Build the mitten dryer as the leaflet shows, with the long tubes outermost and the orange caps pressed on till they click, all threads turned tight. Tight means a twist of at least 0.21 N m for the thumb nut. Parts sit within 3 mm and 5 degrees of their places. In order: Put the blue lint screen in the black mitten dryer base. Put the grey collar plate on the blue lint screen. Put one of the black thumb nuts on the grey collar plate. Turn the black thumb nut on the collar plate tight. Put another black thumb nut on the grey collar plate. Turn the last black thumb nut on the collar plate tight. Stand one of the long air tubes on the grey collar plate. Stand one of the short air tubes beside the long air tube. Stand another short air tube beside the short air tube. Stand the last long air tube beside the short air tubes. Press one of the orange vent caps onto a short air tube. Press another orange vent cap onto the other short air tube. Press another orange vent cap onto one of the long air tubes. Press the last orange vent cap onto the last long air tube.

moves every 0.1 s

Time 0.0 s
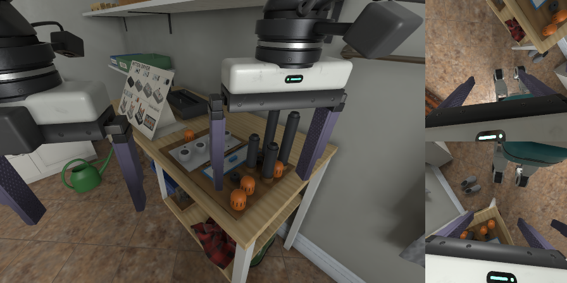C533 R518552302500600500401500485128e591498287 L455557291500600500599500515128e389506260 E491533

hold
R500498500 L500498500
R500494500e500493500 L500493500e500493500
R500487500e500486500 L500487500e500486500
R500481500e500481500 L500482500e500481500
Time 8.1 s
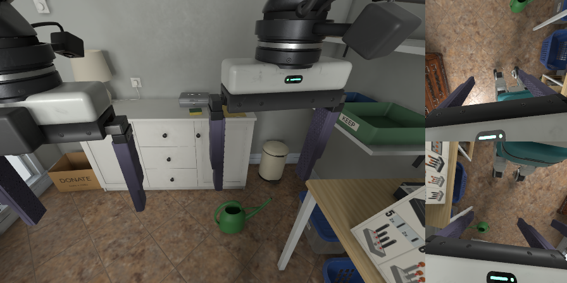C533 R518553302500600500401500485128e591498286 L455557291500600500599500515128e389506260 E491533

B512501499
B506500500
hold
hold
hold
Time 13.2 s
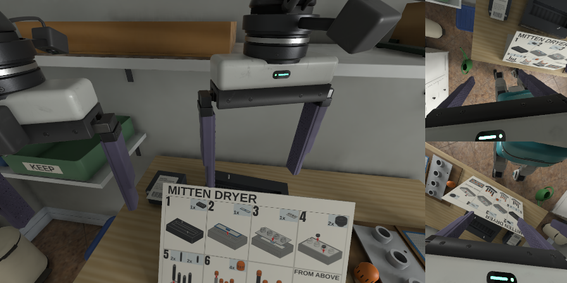C535 R513552303500600500402500478128e586497294 L451556288500600500598500522128e387505252 E487534

E419532
E419532
E442523
hold
hold
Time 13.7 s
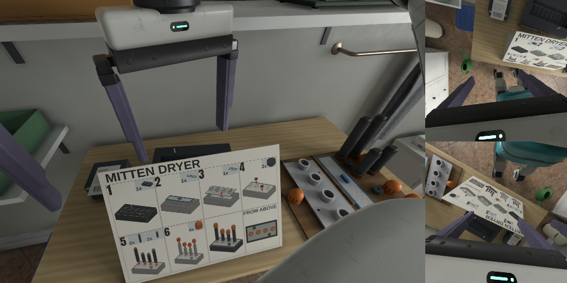C542 R488549305500600500414500448128e561494319 L434554271500600500586500551128e385502217 E469542

hold
hold
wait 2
R508503506500503500460 L493505498500499500500
R517506513501507500460 L486511495500497500500
R527510521501512501460 L481514494500496500500
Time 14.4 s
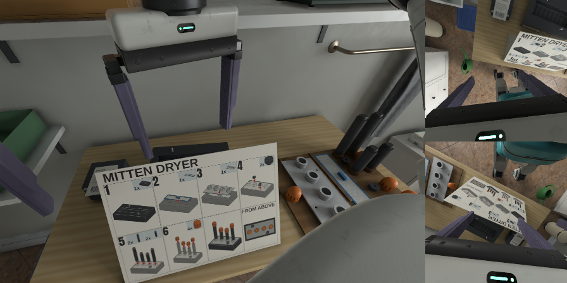C542 R490550307500600501413500452128e563496320 L430556269500600500584500554128e383504213 E468542

R534513526502515501500 L479516494500496500500
R539515529502517501500e542517497 L478516493500496500500
R541516530502518500460e542518494 L478516493500496500500
R541517529502518500467e539522494 L478517493500496500500
R541518529502518499500e536524493 L478517493500496501500
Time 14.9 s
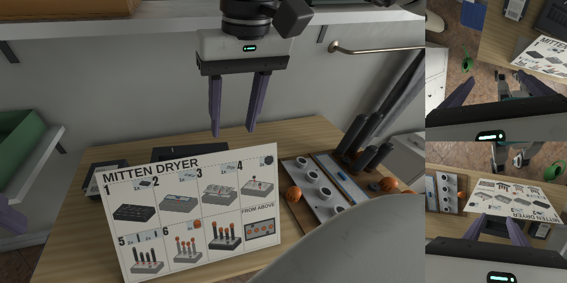C542 R509558321498600504402499478061e586507319 L420564266501600500580499560128e378512204 E468542

R542519529502518499500e533525491 L478517493499496501500
R541519528502518499500e532525489 L478516493499496500500
R541521527502518499500e531525487 L478516493500496500500
R541522526502518499500 L478516493500496500500
R541524523501518499500 L481514494500496501500
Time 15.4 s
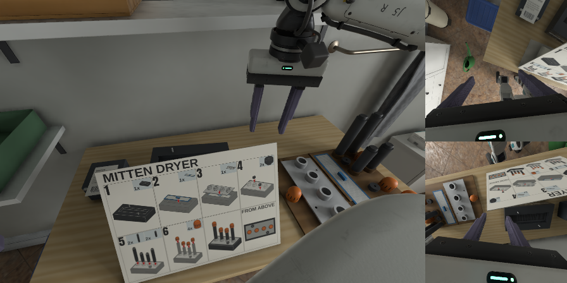C542 R534570337501600507401500515057e603521313 L407574262501600500575499566128e375519195 E468542

R540528522501518499500 L485511496500497501500
R539532518501517499500 L492506498
R537535513501517499500
R536536509500517500500
R537536507500516500500 L500500500
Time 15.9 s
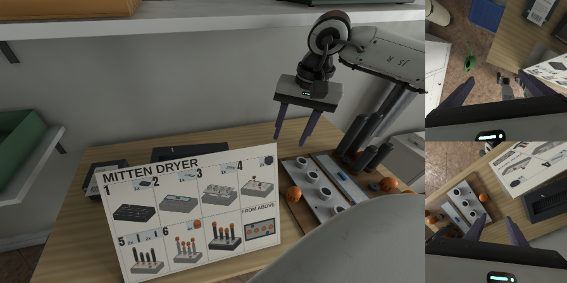C542 R555588346503600506412500547057e615536303 L402577261500600500573500568128e374521192 E468542

R539535506499516500500
R541533505499517500500
R543530505500517501500e513524473
R544528505500517501500
R545526506499517501500
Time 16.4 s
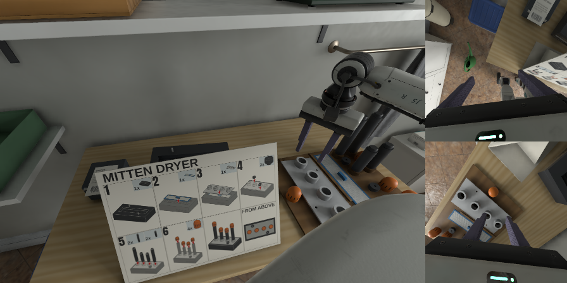C542 R577605349503600503431500572057e622548289 L402577261500600500573500568128e374521192 E468542

R547524505499517500500
R547522505500517500500e505512482
R547522506500517501500e503513485
R548522506499517501500
R547522506500517501500
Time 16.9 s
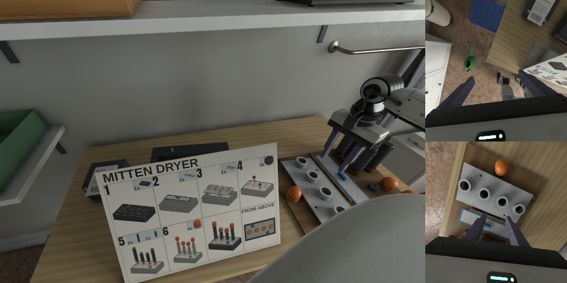C542 R603618352501600500457500590057e625553280 L402577261500600500573500568128e374521192 E468542

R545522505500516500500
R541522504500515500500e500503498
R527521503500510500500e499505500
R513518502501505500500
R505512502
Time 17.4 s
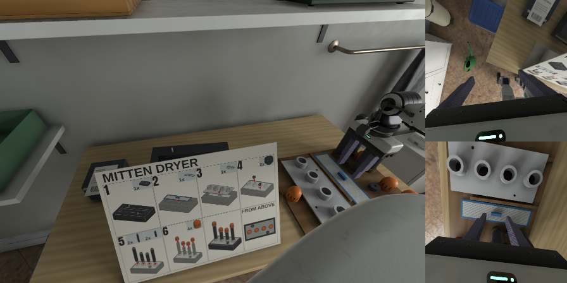C542 R621629353499600500479500598057e625555279 L402577261500600500573500568128e374521192 E468542

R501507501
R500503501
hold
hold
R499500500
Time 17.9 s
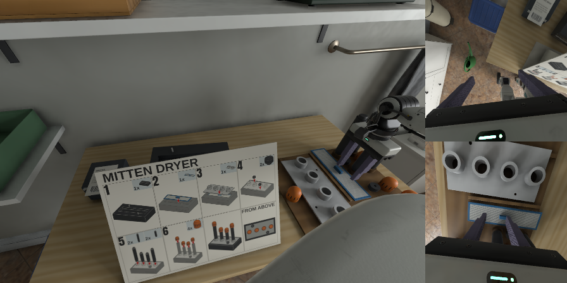C542 R621631354500600500479500598057e625554279 L402577261500600500573500568128e374521192 E468542

hold
hold
R496497505500500497500
R492495509501500494500
R493495510502500490500
